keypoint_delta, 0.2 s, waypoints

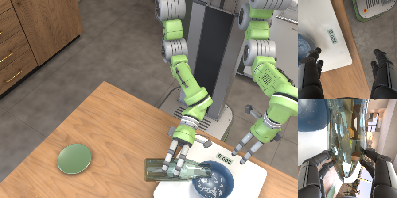R 70 829 377, -39 34 -86, -7 -94 -34, 58, tips 19 -37 146, 18 37 146, -18 40 146, -18 -39 146. L 355 843 475, -7 100 1, 81 5 59, 126, tips 18 74 147, 18 -74 147, -18 -74 147, -18 74 147. Camera 960, 0 78 63, 100 0 0

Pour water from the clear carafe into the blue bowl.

R500499500500487496502514506t500535489i500451479m500450481r500550481 L500500500500500500500500500
